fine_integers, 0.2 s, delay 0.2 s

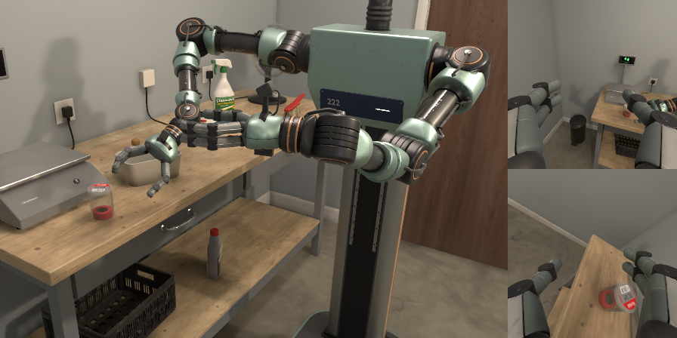R 545 -425 1044, 88 -5 -48, 24 -81 53, 90, tips 0 -54 145, 12 53 147, -12 53 147. L 710 -84 1295, 27 -96 2, -96 -27 0, 89, tips 0 54 145, 12 -52 146, -12 -52 146. Camera 1330 404 1535, -79 -48 -38, -53 85 2
54468,-42459,104445,23295,7104,13604,9015,0,-5413,14524,1152,5313,14702,-1152,5312,14702,71039,-8380,129525,13954,-10546,14143,8905,0,5376,14547,1152,-5239,14615,-1151,-5240,14615

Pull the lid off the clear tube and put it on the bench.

51978,-45648,103358,23741,2718,13840,9058,0,-5422,14519,1152,5346,14699,-1152,5346,14699,71021,-8400,129537,13968,-10538,14141,8934,0,5462,14526,1152,-5275,14612,-1151,-5275,14612
